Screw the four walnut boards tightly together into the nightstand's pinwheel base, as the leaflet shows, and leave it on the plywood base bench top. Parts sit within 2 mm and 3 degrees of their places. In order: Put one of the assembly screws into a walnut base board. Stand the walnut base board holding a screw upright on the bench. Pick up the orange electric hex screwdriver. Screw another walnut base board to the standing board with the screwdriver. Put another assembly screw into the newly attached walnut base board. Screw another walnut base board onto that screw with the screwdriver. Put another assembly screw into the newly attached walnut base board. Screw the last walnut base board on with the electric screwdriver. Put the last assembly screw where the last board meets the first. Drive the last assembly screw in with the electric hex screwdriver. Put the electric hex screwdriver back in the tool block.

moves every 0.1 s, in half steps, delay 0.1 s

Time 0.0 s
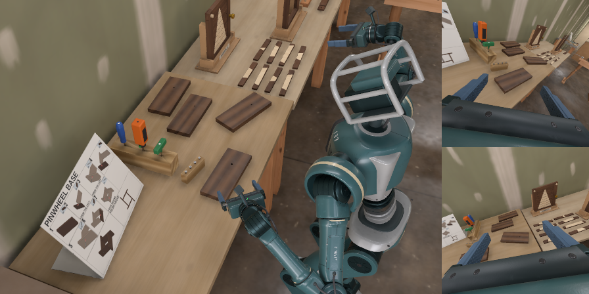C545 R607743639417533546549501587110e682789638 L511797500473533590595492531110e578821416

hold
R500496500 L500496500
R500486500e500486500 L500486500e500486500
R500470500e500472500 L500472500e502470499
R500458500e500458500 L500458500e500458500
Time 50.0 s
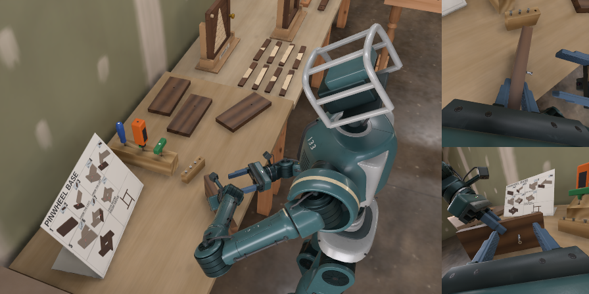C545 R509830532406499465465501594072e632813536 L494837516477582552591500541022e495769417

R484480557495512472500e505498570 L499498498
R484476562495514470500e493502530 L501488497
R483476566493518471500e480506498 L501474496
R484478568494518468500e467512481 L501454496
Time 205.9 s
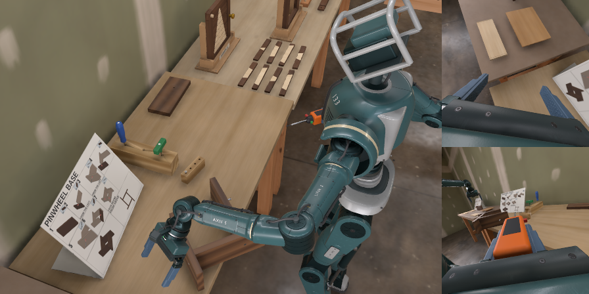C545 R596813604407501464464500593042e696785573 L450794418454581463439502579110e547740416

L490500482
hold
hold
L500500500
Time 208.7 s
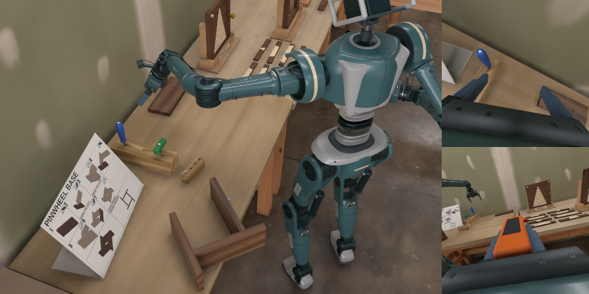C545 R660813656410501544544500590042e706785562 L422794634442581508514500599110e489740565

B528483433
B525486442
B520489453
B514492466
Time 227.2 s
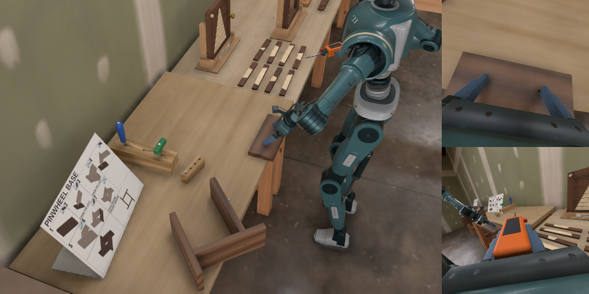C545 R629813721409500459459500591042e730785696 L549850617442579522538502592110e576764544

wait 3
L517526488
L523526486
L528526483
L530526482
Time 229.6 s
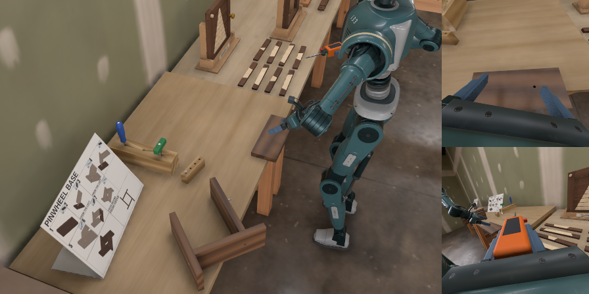C545 R629813721409501459459500591042e730785696 L555838617429565527554527580110e579763541

L515490502489522531500
L513492502488522529500
L514494504488522529500
L514494504490522528500e511514496
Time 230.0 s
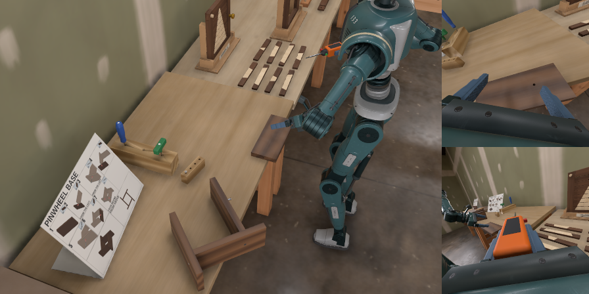C545 R629813721409501459459500591042e730785696 L558836618420549535558548565110e581766542

L514494504490522528500e513514496
L515496502488522529500
L516498503488522529500
L516500505488522529500
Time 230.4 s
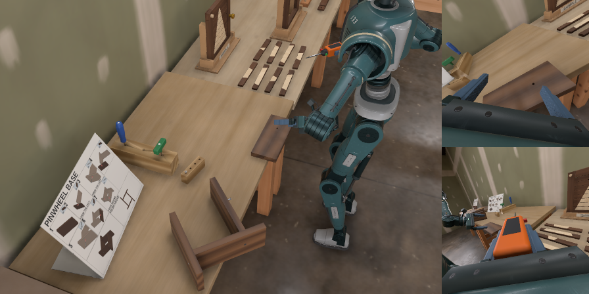C545 R629813721409500459459500591042e730785696 L561835618418537543556563553110e582768541

L516500503488522529500e513512496
L518502503488522529500
L518502503488522529500
L516504505488522529500
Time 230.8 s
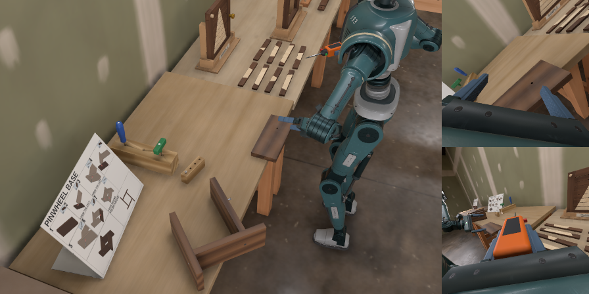C545 R629813721409501459459500591042e730785696 L565835619419524554549579537110e584771541

L518506505488524529500
L520506504488524529500e512510498
L520508502488522529500e515510495
L520510502488522529500e507510502
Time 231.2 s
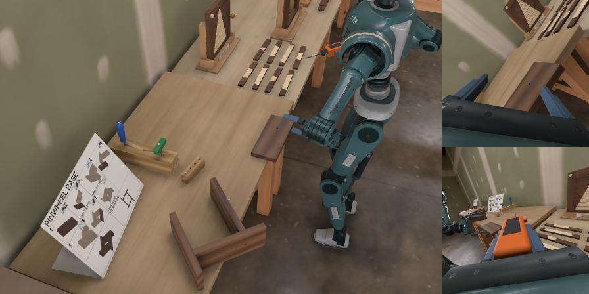C545 R629813721409501459459500591042e730785696 L569836620426512567533592520110e586773541

L518512505488522529500
L518512505488522529500
L520516504488522529500
L520520504488522527500
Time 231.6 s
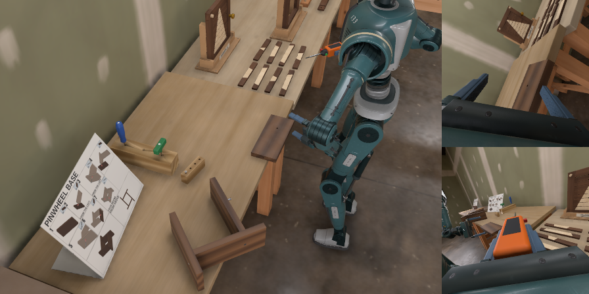C545 R629813721409501459459500591042e730785696 L573838621435505576517598509110e586775543

L518534503490518522500
L513550502493512517500
L507558502497506509500
L503554501
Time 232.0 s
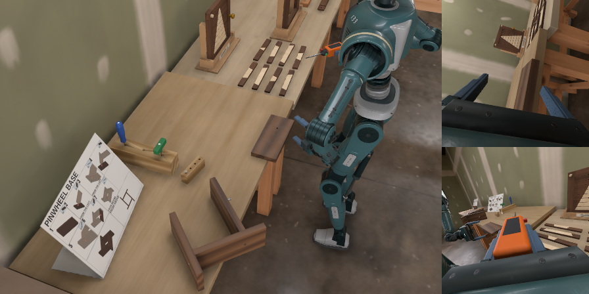C545 R629813721409501459459500591042e730785696 L577845622445500583501600500110e586780546

L500534500
L500512500
hold
hold
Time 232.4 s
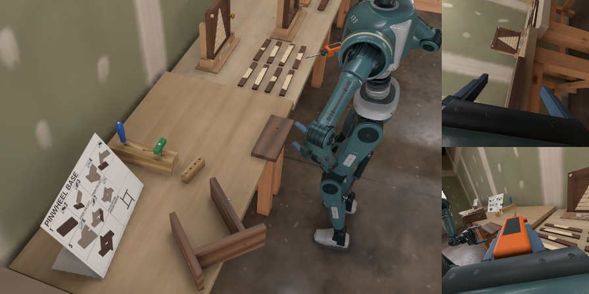C545 R629813721409501459459500591042e730785696 L577853622446500584500600500110e587786550

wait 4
L498500501
hold
hold
hold
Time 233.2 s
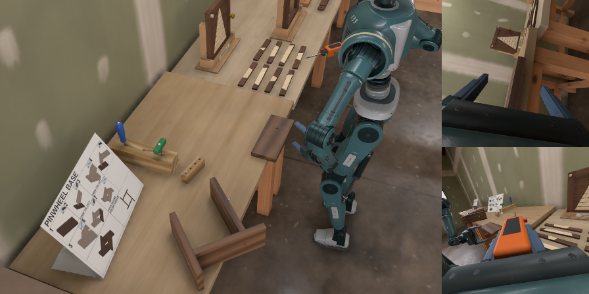C545 R629813721409501459459500591042e730785696 L577853622446500584500600500110e587786550

L482502491500500500460
L464506480500500500460e486490502
L448510474500500500460
L441510479500500500460
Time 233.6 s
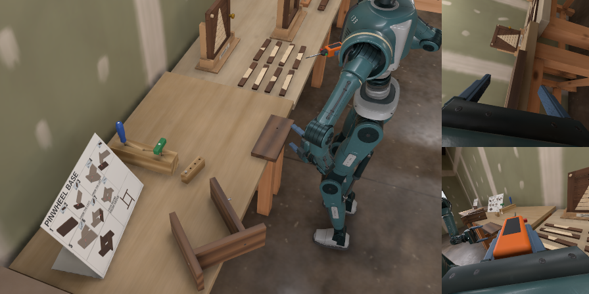C545 R629813721409500459459500591042e730785696 L572853619446500584500600500095e586785550

L448506489500500500460
L460502500500500500462
L470500505
L477500505
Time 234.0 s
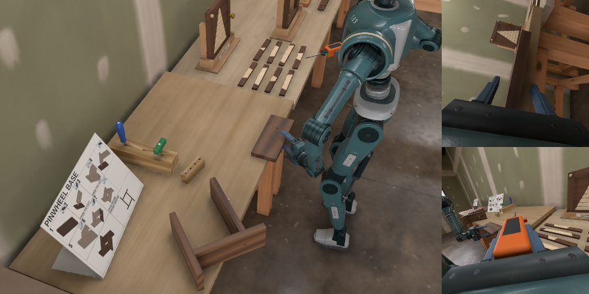C545 R629813721409501459459500591042e730785696 L562854618446500584500600500059e583783551

L488500502
hold
hold
hold
L500500500500500500460
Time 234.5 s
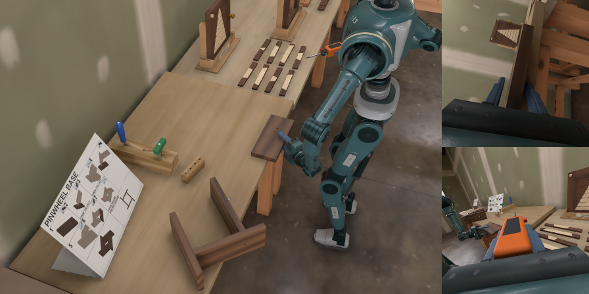C545 R629813721409501459459500591042e730785696 L559854618446500584500600500044e582783551

L500500500500500500460
L500500500500500500461
hold
hold
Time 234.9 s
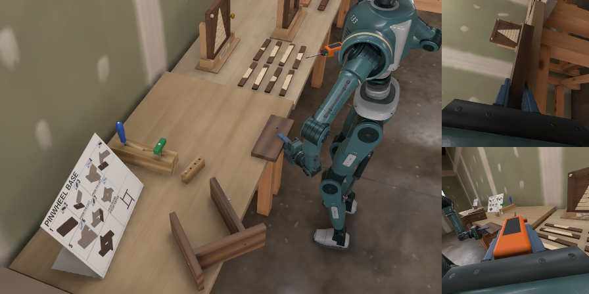C545 R629813721409500459459500591042e730785696 L559854618446500584499600500022e582783551

hold
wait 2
L504488499
L506472498
L502452499503498497500
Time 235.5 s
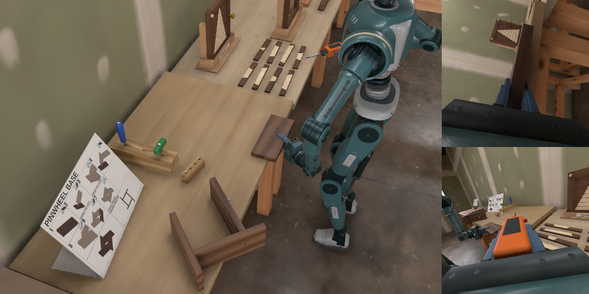C545 R628813721409501459459500591042e730785696 L560853618446501584500600499022e582781549

L499440504505494496500
L487442512512486492500
L476450522519478488500
L467456527522474485500
